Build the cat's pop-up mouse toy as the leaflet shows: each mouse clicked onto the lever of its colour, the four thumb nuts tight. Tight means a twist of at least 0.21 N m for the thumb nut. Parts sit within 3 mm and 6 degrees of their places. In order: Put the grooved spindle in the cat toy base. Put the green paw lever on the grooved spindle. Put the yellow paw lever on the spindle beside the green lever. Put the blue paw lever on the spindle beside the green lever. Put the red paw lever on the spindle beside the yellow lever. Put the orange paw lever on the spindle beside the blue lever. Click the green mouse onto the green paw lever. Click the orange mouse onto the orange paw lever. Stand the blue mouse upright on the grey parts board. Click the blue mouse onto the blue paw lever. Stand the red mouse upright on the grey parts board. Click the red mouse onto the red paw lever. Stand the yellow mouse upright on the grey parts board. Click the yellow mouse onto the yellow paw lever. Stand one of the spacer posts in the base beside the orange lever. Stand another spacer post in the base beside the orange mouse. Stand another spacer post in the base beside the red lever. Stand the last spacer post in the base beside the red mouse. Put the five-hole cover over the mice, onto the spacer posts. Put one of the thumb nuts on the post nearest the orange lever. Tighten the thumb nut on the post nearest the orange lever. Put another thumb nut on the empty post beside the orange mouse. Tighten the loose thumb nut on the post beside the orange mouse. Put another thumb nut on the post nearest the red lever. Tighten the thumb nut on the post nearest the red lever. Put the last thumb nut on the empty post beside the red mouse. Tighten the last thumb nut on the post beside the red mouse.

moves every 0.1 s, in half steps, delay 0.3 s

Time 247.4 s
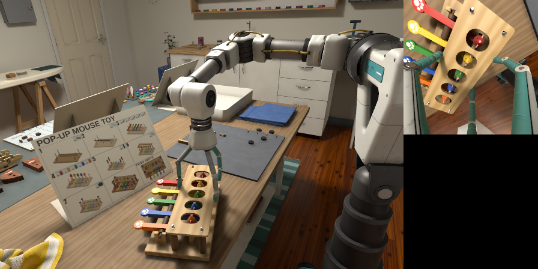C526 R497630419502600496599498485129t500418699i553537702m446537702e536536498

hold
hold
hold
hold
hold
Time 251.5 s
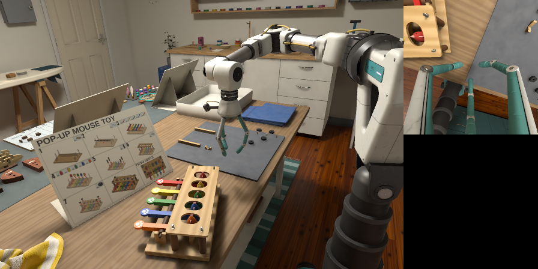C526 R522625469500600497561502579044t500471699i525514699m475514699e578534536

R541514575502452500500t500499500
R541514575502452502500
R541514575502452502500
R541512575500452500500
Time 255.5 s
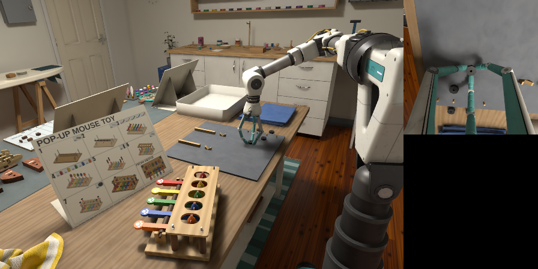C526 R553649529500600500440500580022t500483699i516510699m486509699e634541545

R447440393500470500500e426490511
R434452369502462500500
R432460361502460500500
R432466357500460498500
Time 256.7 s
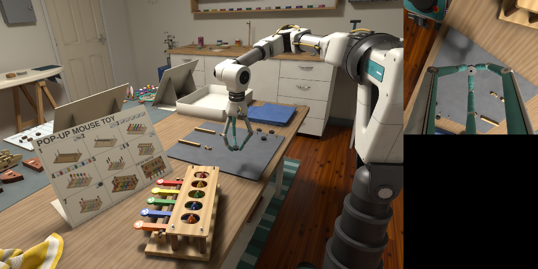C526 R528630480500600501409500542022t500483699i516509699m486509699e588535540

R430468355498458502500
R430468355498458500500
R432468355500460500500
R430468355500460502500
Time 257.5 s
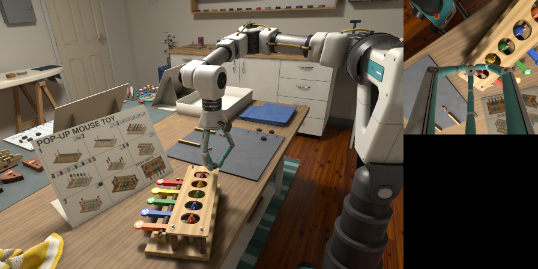C526 R504620433500600501400500497022t500483699i515509699m485508699e544530509

R430468355500458502500
R430472355500458502500
R432488359500460502500
R438516367498464502500
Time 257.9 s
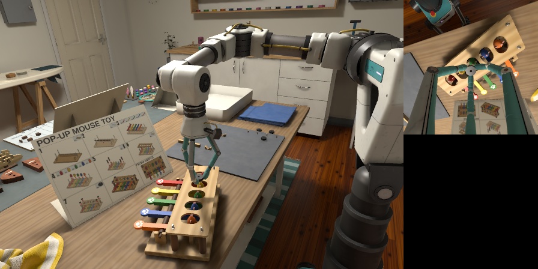C526 R491615409501600501404501474022t500483699i515509699m485508699e531529487

R451546395498470502500
R469568434i488490495
R486564470
R496542490
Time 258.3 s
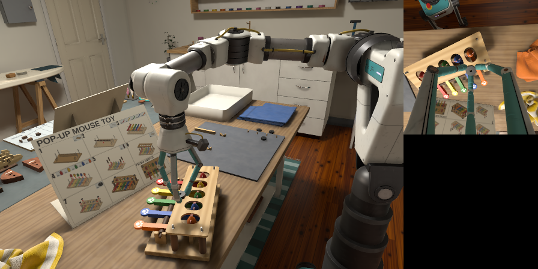C526 R480613386501600501412501452022t500483699i515509699m485508699e524531462

R500516498500498502500
Rt500509498i490492496m510492497
R502500498500500502500t500507498i492494497m508493497
hold
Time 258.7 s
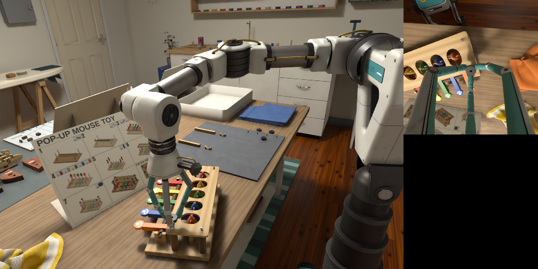C526 R476623378500600500416500445022t500483699i516509699m485508699e523538452

R502498498t500508498
Rm508494497
R502498498
R502502498500500498500
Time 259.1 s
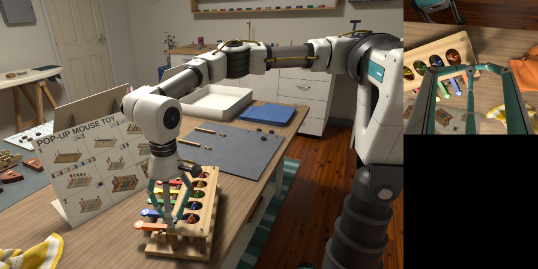C526 R475624378499600500417500445022t500482699i516509699m485508699e523538452

R504508498
R504512496500498498500
R502512496
R502512498
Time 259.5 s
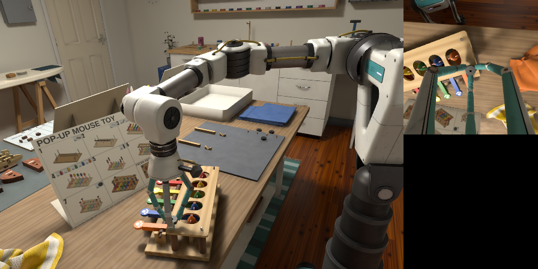C526 R475624378500600500416500445022t500482699i516509699m485508699e523538452

R502512498
R502512498
hold
Rt500509497i491492496m510493496
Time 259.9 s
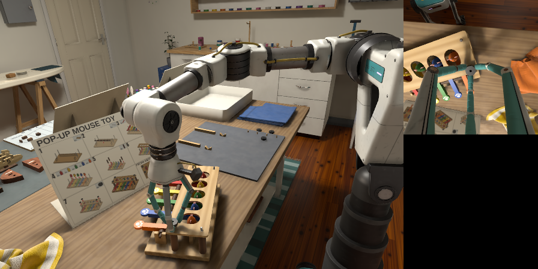C526 R476626377500600500417500444022t500482699i516509699m485508699e523540452

R502498498t500510497i490491496m511492496
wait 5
R504498498500550500500t500511496i489491495m513491495
R504498498500598500500t500512496i487490495m514490495
R504498498500636500500m514489494
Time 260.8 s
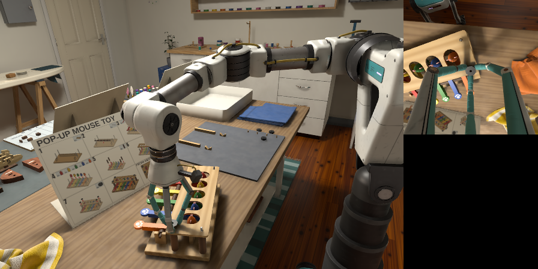C526 R475627377500600500417500444022t500483699i515509699m485508699e523540451

R504498498500648500500t499514496i485489494m516488494
R504498498500652500500
R504498498500654500500
R504498498500654500500
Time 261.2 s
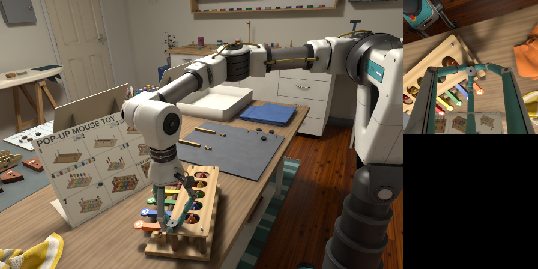C526 R476627378500600500401500483021t500483699i515509699m485509699e523540452

R504498498500654500500
R504498498500654500500i484490494m514487494
R504498498500654500500
R504498498500654500500
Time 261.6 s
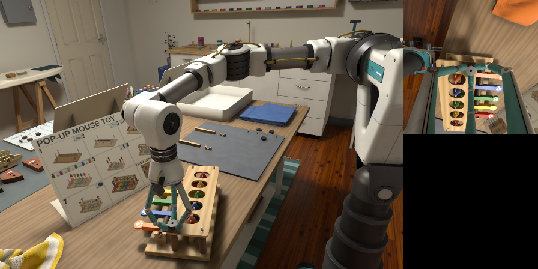C526 R476627378500600500424501565021t500483699i516508699m486509699e523540452

R504498498500654500500e500488498
R504498496500654500500
R502498496500654500500
R502498496500654500500i483492494m513487494
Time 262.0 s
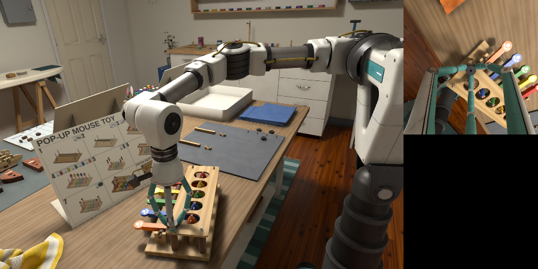C526 R476627378500600499512501599021t500483699i516508699m487508699e523538452

R502498498500654500500
R502500498500654498500
R502500498500654498500
R502500498502656498500
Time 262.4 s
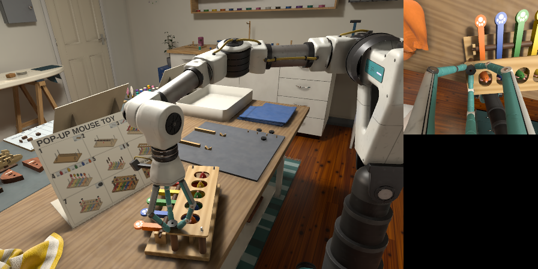C526 R476627377500600499578501563021t500483699i516508699m487508699e523537452

R502498498502656500500
R502498498502654500500
R502500498500654500500
R502500498500654500500
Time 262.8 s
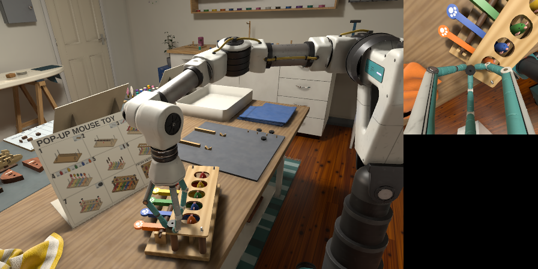C526 R476627377500600499598500480021t500482699i515508699m486507699e523536451

R502498498500654500500i486490494
R502498498500654500500
R502500500500646500500t500511496i490493496m512491495e500488492
R502500500500606498500t500504499i496498499m504497499
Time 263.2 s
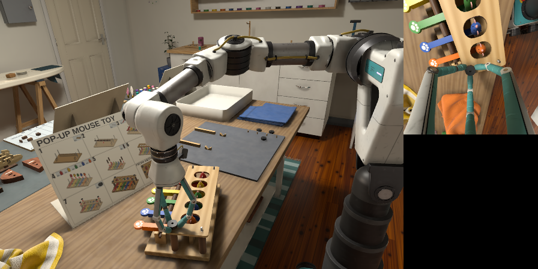C526 R476628377500600500547500412021t500482699i514509699m485507699e523534450

Rt500499500i500501500m499500500
R502498498t500498500i501500500m499500500
R502498498500500500500t500498500i502500500m499500500
R502498498500454500500t500498500i502501500m499500500
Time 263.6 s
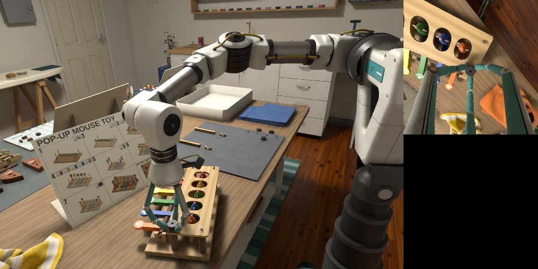C526 R476628377500600500469500405022t500483699i515509699m484508699e523532449

R502496500500404500500t500495500i505502500m496502500
R502494500498366500500i504502500m496503499
R502494500498350500500m497503500
R502494500498346502500m499502500
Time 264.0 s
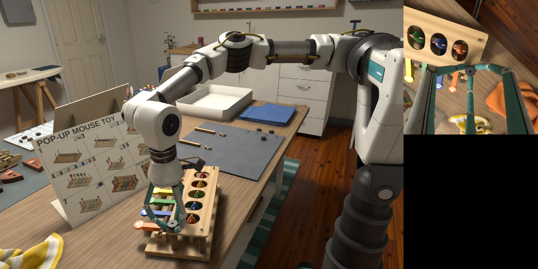C526 R476628377501600500466501406027t500480699i517510699m482509700e523532449

R502496498500346502500m500501500
R502496498500344502500
R502498498500344500500
R502498498500344500500
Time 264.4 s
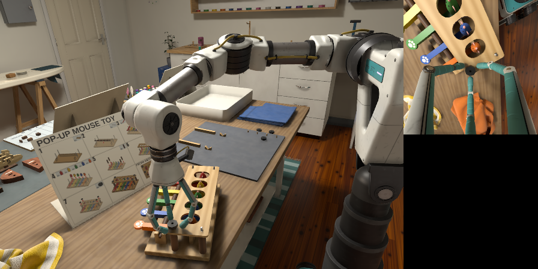C526 R476627377501600500544499410036t500475699i521512699m478512699e523534451

R502498500500344500500
R502498498500344500500
R502498498500344500500
R502498498498344502500
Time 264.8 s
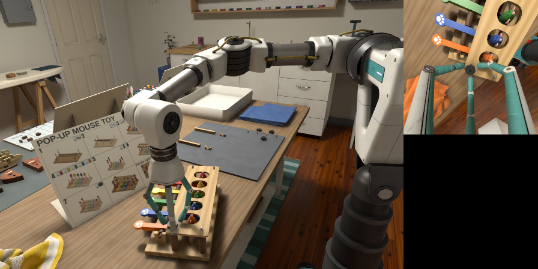C526 R476627377501600500597499477036t500475699i521512699m478512699e523536451

R502498498498344502500
R502498498500344500500
R502498498500344500500
R502500498500344500500
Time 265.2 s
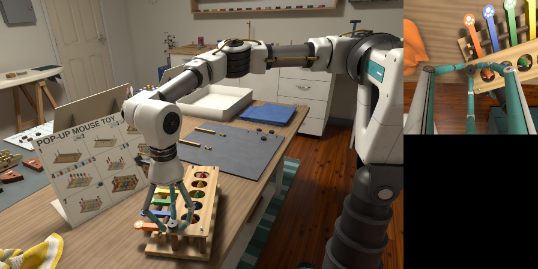C526 R476627377501600500579500561036t500475699i521512699m478512699e523537451

R502500498500344500500
R502498498500344500500
R502498498500344500500
R502498498498342500500
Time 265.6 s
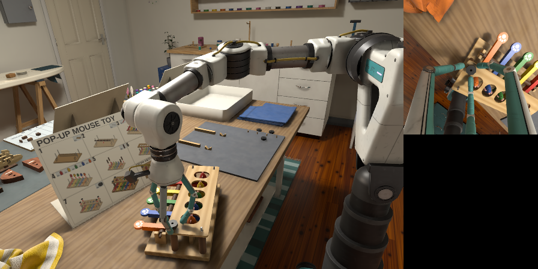C526 R476627377501600500491500600036t500475699i521512699m478512699e523539452

R502498498498342500500
R502498498498344500500
R502500498500344500500
R502500498500344502500
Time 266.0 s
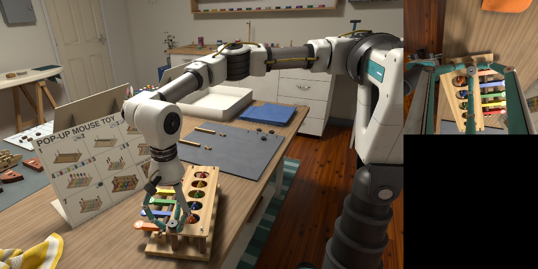C526 R476627377501600500417500555036t500475699i521512699m478512699e523540452

R502500498500352502500t500502500i498499500m502499500
R502500498500392500500t500505500i496498500m507496500
R502500498500440500500m504498500
Rt500505500i496498500m504498500
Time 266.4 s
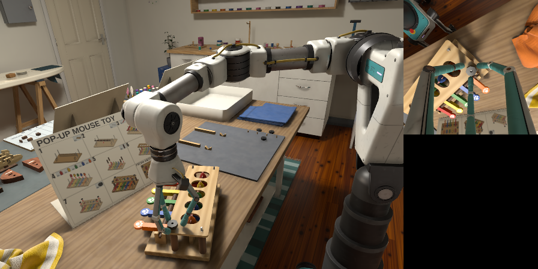C526 R476627377500600500402500481036t500475699i521512699m478512699e523541452

Rt500505500i496498500m500501500
Rt500501500i499499500m502499500
Rt500504498i494497498m508495497
Rt500508497i490494496m514492495
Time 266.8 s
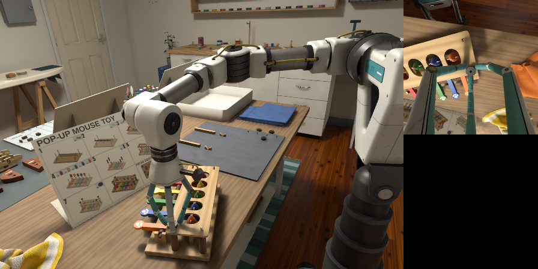C526 R476627377500600500421500438025t500482699i516509699m483510700e523541452

Ri490494496
Rm512494496
hold
R502496498500528500500
R500498498500574500500e500492498
R500498498500618500500
R500498498500642500500i489497497m511492496
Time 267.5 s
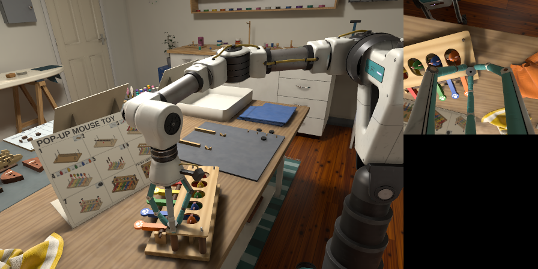C526 R476627377500600500421500439022t500483699i514508699m484509699e523541452

R500498496500652500500
R500498498500654500500t500508497i487497496m511491496
R500498498502656500500t500509497i486496495m513490495
R500498498502656500500t500511496i484494494m515489494
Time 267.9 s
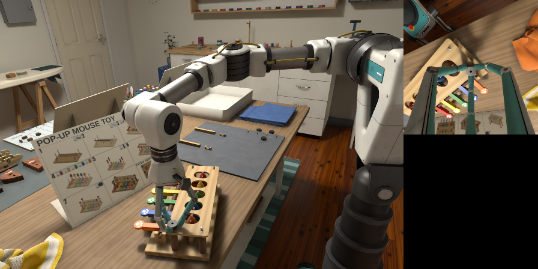C526 R476627377500600499400500498022t500483699i515507699m485510699e523540452

R500498498500656502500
R500496500500656502500m516489494
R500496500500656502500t500510497
R500498500500656500500
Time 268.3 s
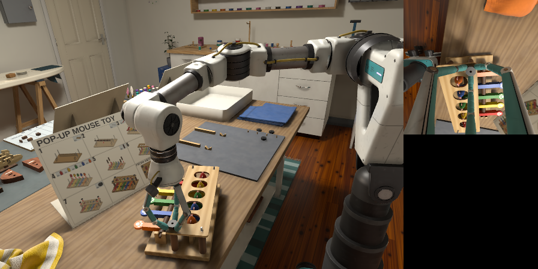C526 R476627377500600500435500576021t500484698i515508698m484509699e523539451

R500498500500656500500
R502498500500658500500
R502498500500658500500i484495495
R502498500502656500500
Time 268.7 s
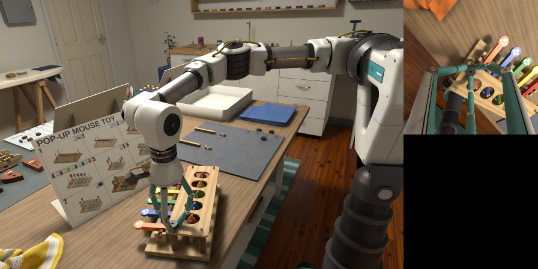C526 R475627377500600500518500598021t500484698i514508698m484509699e523539451

R502498500502656500500e502486494
R504498500502656502500
R504498500500656502500
R504498500500656502500
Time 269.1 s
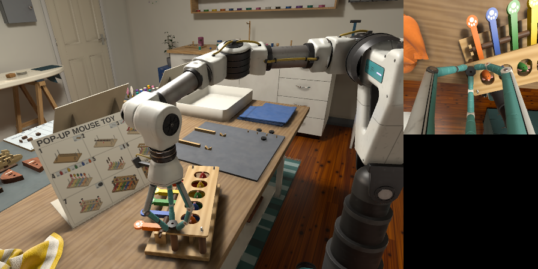C526 R475628378500600501588499548021t500484698i514508698m484509699e523538451

R504498500500656500500
R504498498500656500500
R502498498500656500500
R502498498500656500500
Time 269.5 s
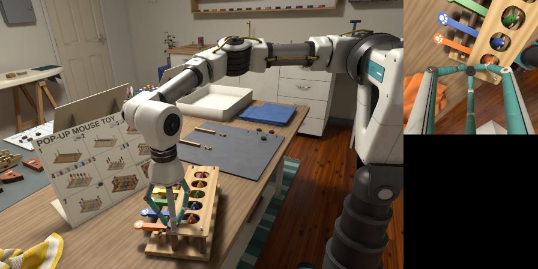C526 R476628378500600501592500462021t500484698i514508698m484509699e523535451

R502498498500656500500
R502498498500656500500
R502498498500630500500t500505498i491498497m508494497
R502498498500582500500t500499500i499500500m500499500
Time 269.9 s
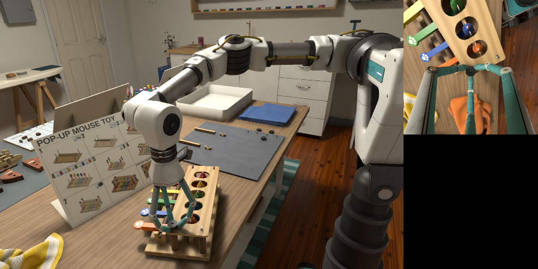C526 R476628378501600500529500404021t500484698i514508698m484509699e523534450

Ri501500500m499500500
R502498498500514500500t500499500i501501500m499501500
R502498498500478500500t500498500i501502500m498501500
R502496498500428500500t500497500i501502500m498501500
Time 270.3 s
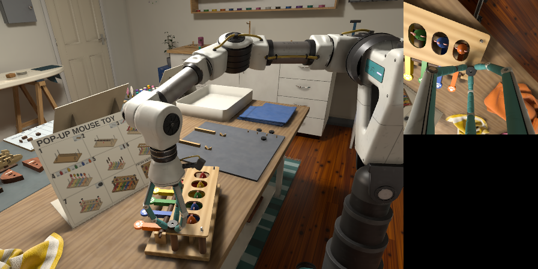C526 R476628378501600500464500407023t500482698i516508699m483510699e523533450

R500496498500384500500i502502500m497501500
R500496498500358502500t500497500i503502500
R500496498500348502500t500497501i503502500
R502494498500344502500m499501500
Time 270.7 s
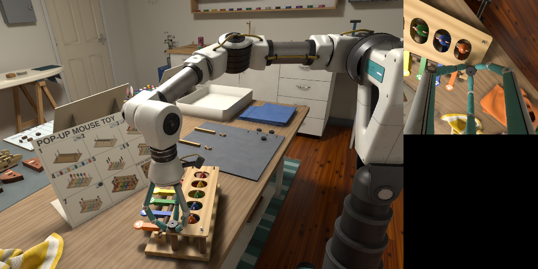C526 R476627378501600500482500402029t500480698i517510699m481511699e523533450

R502496498502344500500t500498501
R502496498502344500500i501500500
R502498498500344500500
R502498498500344500500
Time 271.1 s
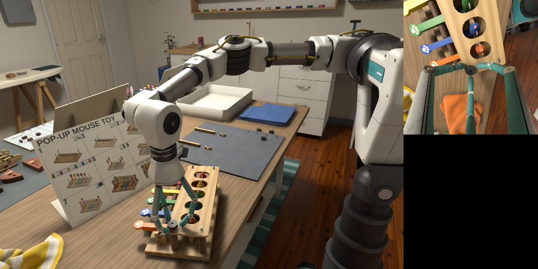C526 R476627378500600500571500430035t500476699i521512699m479512699e523535451

R502498498500344500500
R500498498500344500500
R500498498500344500500
R502498498500344500500
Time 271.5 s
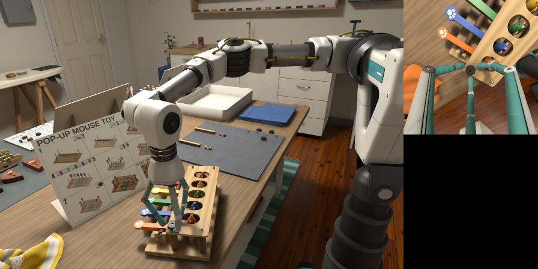C526 R476627378500600500600500500036t500476700i521512699m479512699e523536451

R502498498500344500500
R502500498500344500500
R502500498500344500500
R502498498500344500500
